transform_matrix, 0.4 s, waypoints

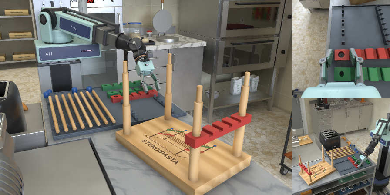R 647 316 42, 72 1 -70, 2 -100 0, 49. Base. Camera 1680 -160 437, -86 37 -36, 40 92 0
matrix: 0.697 0.017 0.716 0.647 0.013 -1.000 0.012 0.316 0.717 0.001 -0.697 0.042; gripper: 0.049
base: 0.000 0.000 0.000

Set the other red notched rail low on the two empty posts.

matrix: 0.697 0.017 0.716 0.647 0.012 -1.000 0.012 0.316 0.717 0.000 -0.698 0.042; gripper: 0.034
